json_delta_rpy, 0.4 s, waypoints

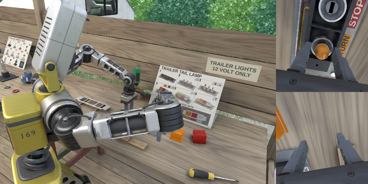R 474 -177 894, 1 0 -100, -91 -42 -1, 54. L 476 130 872, 0 0 -100, -91 -42 0, 40. Base. Camera -74 -746 1514, 51 73 -44, 83 -56 3

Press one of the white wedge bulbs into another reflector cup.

{"right": {"position": {"x": 0.0, "y": 0.0, "z": -0.1}}, "left": {"position": {"x": -1.5, "y": -0.2, "z": 18.1}}, "base": {"forward": -0.1, "left": -0.1, "turn_left": 0.0}}
